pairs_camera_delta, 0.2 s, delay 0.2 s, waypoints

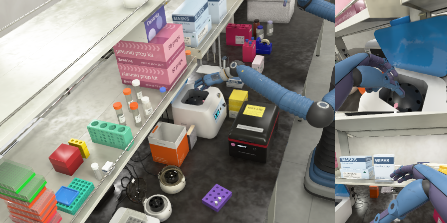R 626 -658 2052, -60 80 7, -75 -59 31, 116, tips 15 -27 139, 23 111 142, 6 111 142, -11 111 137. L 188 -136 1951, -36 40 84, 88 -14 44, 33, tips 15 -16 144, 24 -65 142, 6 -65 142, -9 -31 71. Camera 2231, -14 -78 -61

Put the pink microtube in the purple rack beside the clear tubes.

R: position x=+0 y=+1 z=+1 rotation rx=-0.1 ry=+0.0 rz=+0.0 | L: position x=+18 y=+20 z=+3 rotation rx=-9.4 ry=-3.0 rz=-14.1 grip=-6 thumb thumb_x=+0 thumb_y=-6 thumb_z=+0 index index_x=+0 index_y=+1 index_z=+0 middle middle_x=+0 middle_y=+2 middle_z=-1 ring ring_x=+0 ring_y=+0 ring_z=-1
